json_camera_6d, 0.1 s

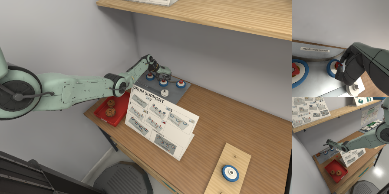R 142 -135 1131, 10 65 76, 96 -27 11, 5, tips 22 38 128, 24 72 130, 8 52 89, -13 49 79. Base. Camera 855, -10 -64 -76
{"arm": {"position": [0.142, -0.135, 1.131], "rotation": [-0.278, -0.712, 0.644, 0.955, -0.274, 0.110], "gripper": 0.005, "thumb": [0.022, 0.038, 0.128], "index": [0.024, 0.072, 0.130], "middle": [0.008, 0.052, 0.089], "ring": [-0.013, 0.049, 0.079]}, "base": [0.000, 0.000, 0.000]}

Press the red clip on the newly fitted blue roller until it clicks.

{"arm": {"position": [0.142, -0.133, 1.134], "rotation": [-0.278, -0.712, 0.644, 0.955, -0.274, 0.110], "gripper": 0.002, "thumb": [0.022, 0.041, 0.127], "index": [0.024, 0.070, 0.129], "middle": [0.008, 0.052, 0.088], "ring": [-0.013, 0.049, 0.078]}, "base": [0.000, 0.000, 0.000]}
